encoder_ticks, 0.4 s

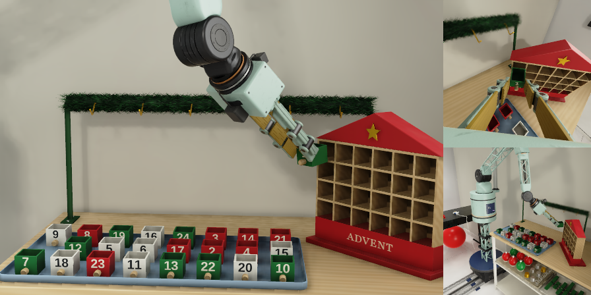R joints 7 53 115 123 42 12, 901 92 229, 57 50 -65, 67 -75 0, 43. Torso joints 341. Base. Camera 796 -1362 448, -4 99 -15, 100 4 1
2122,2654,3361,3448,2528,2189,43,341,0,0,2048

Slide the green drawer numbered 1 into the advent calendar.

2114,2654,3353,3455,2521,2197,33,341,0,0,2048
